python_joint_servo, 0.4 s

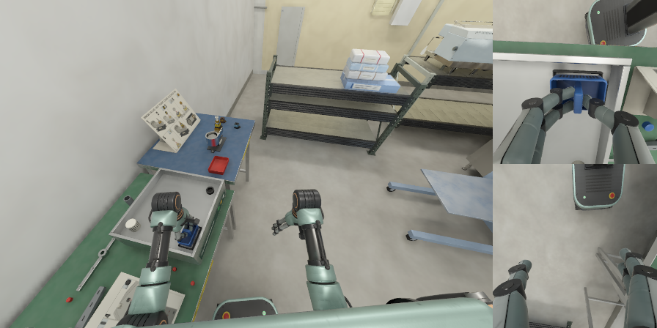R joints -3 -5 110 -6 -106 -92, 395 -215 954, 0 0 -100, 0 100 0, 126, tips 0 -75 146, 12 74 147, -12 74 147. L joints 1 -1 103 -1 -104 -18, 424 228 943, 1 -1 -100, -95 30 -1, 7, tips 0 17 145, 12 -7 146, -12 -7 146. Torso joints 900. Base. Camera 132 -5 1661, 67 -5 -74, -7 -100 0
right.servo_j([-0.055, -0.095, 1.912, -0.099, -1.855, -1.604])
right.gripper.move(0.126)
right.move_thumb(0.000, -0.075, 0.146)
right.move_index(0.012, 0.074, 0.147)
right.move_middle(-0.012, 0.074, 0.147)
left.servo_j([0.024, -0.024, 1.794, -0.012, -1.809, -0.306])
left.gripper.move(0.007)
left.move_thumb(0.000, 0.017, 0.145)
left.move_index(0.012, -0.007, 0.146)
left.move_middle(-0.012, -0.007, 0.146)
torso.move(0.900)
base.move(0.000, 0.000, 0.000)

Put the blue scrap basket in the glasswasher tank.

left.servo_j([0.017, -0.022, 1.750, -0.010, -1.758, -0.305])
left.gripper.move(0.000)
left.move_thumb(0.000, 0.002, 0.138)
left.move_index(0.012, 0.003, 0.141)
left.move_middle(-0.012, 0.004, 0.141)
